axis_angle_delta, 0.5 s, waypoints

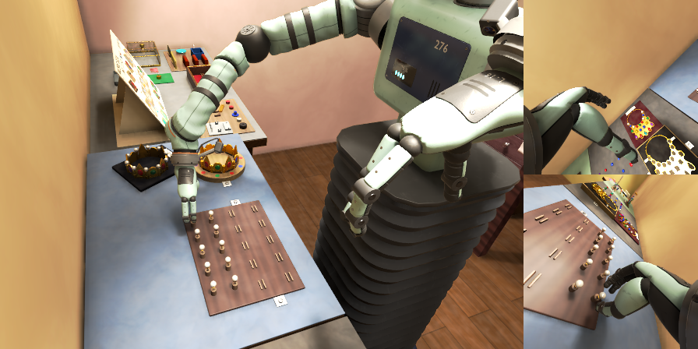R 525 -101 48, 0 0 -100, 29 96 0, 27, tips 13 20 105, 20 59 106, 5 59 106. L 420 373 462, 0 0 -100, -100 0 0, 81, tips 13 10 103, 18 -89 104, 3 -90 105. Base. Camera 615 533 651, -31 -73 -61, -94 34 6

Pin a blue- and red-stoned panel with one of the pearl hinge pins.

right position: -0.1 0.1 -1.0; gripper: 1.5; thumb: 0.0 0.7 0.0; index: 0.0 -0.7 0.0; middle: 0.0 -0.6 0.0
left position: 0.0 0.0 0.0; rotation: 0.05 0.99 -0.09 0.1
base: 0.0 0.0 0.0
